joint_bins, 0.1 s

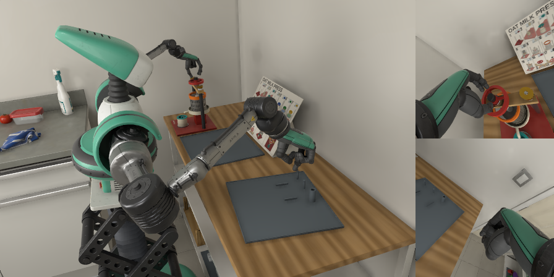R joints 75 90 -47 114 84 -77 24, 457 -399 323, -1 -1 -100, 100 -1 -1, 0, tips 21 44 80, 17 48 124, 6 44 74, -10 40 66, -23 39 60. L joints 78 92 -55 66 92 -63 -10, 450 704 304, 11 2 -99, -95 -29 -11, 34, tips 15 -22 124, 24 -71 126, 6 -72 126, -10 -40 66, -22 -39 59. Torso joints 267. Base. Camera 58 -1098 816, 21 87 -44, 96 -27 -8

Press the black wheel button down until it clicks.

128 128 128 128 128 128 128 0 128 128 128 128 128 128 128 128 128 128 128 128 128 128 128 127 138 120 136 143 145 125 91 128 128 128 128 128 128 128 128 128 128 128 128 128 128 128 128 128 128 128
